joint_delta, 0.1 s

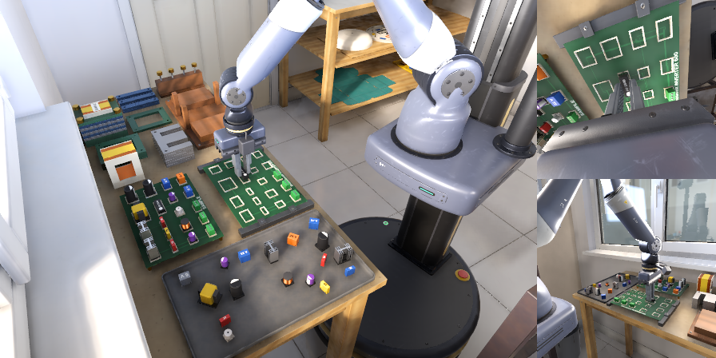R joints 37 48 92 0 39 65, 413 -270 43, 0 -1 -100, -98 20 0, 14. Torso joints 487. Base. Camera 832 337 655, -48 -58 -66, -76 65 -2

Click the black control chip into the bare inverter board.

R498511500500489502486 B500500500
